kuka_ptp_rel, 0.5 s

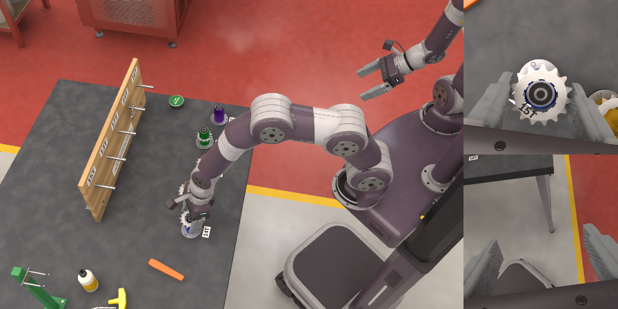R joints 26 -7 37 143 99 44 12, 312 -143 215, 49 52 -70, 72 -69 -2, 94. L joints 48 34 33 88 153 -13 48, 340 535 68, 7 23 -97, 94 -34 -1, 63. Torso joints 784. Base. Camera -171 842 1252, 43 -38 -82, -64 -77 3

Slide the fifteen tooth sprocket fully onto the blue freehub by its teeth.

L: PTP_REL {A1 -0.14, A2 0.53, A3 1.24, A4 -1.41, A5 -2.03, A6 0.09, A7 2.46}
L: GRIP(53.3)
